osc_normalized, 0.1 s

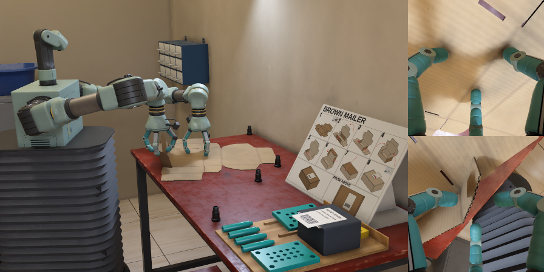R 432 -41 72, 0 0 -100, -90 -44 0, 53, tips 0 -35 136, 30 17 135, -30 17 136. L 584 155 17, 0 -1 -100, 50 87 -1, 82, tips 0 49 147, 43 -25 146, -42 -24 147. Base. Camera 627 -1773 604, -1 96 -26, 100 1 -3

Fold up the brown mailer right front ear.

[0.036, 0.027, -0.041, 0.000, 0.000, 0.105, 0.25, 0.000, 0.000, 0.000, 0.000, 0.000, 0.000, 0.000, 0.000, 0.000, 0.002, 0.002, -0.006, 0.003, -0.001, -0.003, -0.15, 0.000, 0.000, 0.000, 0.000, 0.000, 0.000, 0.000, 0.000, 0.000, 0.000, 0.000, 0.000]
